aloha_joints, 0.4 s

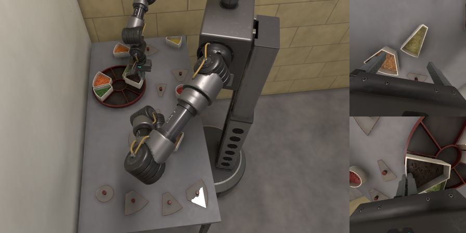R joints 82 3 -111 95 -70 -10 87, 439 -32 113, 0 0 -100, 100 9 0, 3. L joints 62 65 -103 138 -71 -36 99, 253 364 106, 0 0 -100, 85 52 0, 110. Torso joints 914. Base. Camera 69 909 1257, 11 -53 -84, -98 -19 0
[1.081, 1.142, -1.794, 2.408, -1.239, -0.627, 1.733, 1.00, 1.423, 0.050, -1.930, 1.658, -1.216, -0.179, 1.513, 0.03, 0.914, 0.000, 0.000, 0.000]

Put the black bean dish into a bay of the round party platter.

[1.082, 1.140, -1.794, 2.409, -1.240, -0.627, 1.736, 1.00, 1.389, 0.052, -1.950, 1.617, -1.189, -0.200, 1.472, 0.00, 0.914, 0.000, 0.000, 0.000]
